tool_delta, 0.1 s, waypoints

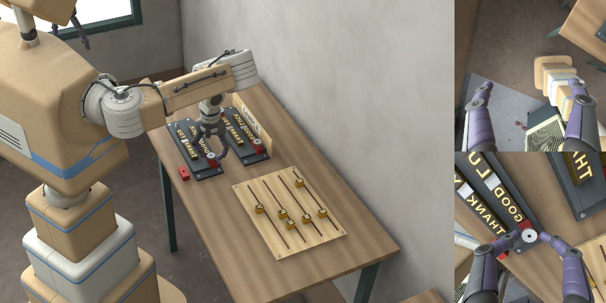R -51 1197 1282, 0 100 0, 98 0 -21, 33, tips 0 -25 146, 0 24 147. L -504 963 1581, 0 100 0, 81 0 -59, 126, tips 0 75 146, 0 -74 147. Base. Camera 1239, 0 68 73, 100 0 0

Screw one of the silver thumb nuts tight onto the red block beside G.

R500499500500500452501t500500500i500500500 L500500500500500500500 B500500500
